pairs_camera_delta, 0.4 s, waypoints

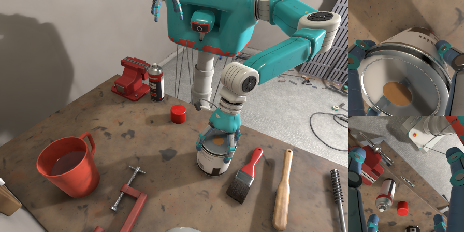R -32 -435 780, 0 71 70, 84 38 -39, 126, tips 0 -73 123, 72 0 123, 0 72 123, -72 0 123. L 131 91 557, -14 85 50, -27 -52 81, 101, tips 0 58 125, 58 0 123, 0 -57 124, -56 0 123. Camera 1448, 0 -71 -70

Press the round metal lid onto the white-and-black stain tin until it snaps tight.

R: position x=+0 y=+0 z=+0 | L: position x=+0 y=+0 z=+0 rotation rx=-0.6 ry=-0.1 rz=+0.1 grip=-15 thumb thumb_x=+0 thumb_y=-21 thumb_z=+0 index index_x=-37 index_y=+0 index_z=-3 middle middle_x=+0 middle_y=+36 middle_z=-4 ring ring_x=+37 ring_y=+0 ring_z=-4
